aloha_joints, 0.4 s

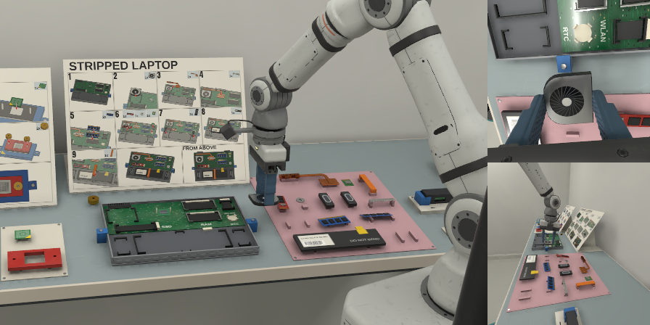R joints -14 35 107 4 45 -65, 538 126 79, -12 2 -99, 96 -25 -12, 49. Torso joints 493. Base. Camera -715 975 923, 75 -47 -46, -49 -87 8
[-0.238, 0.605, 1.865, 0.065, 0.782, -1.126, 0.44, 0.493, 0.000, 0.000, 0.000]

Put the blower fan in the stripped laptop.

[-0.382, 0.719, 1.647, 0.050, 0.836, -0.969, 0.35, 0.493, 0.000, 0.000, 0.000]
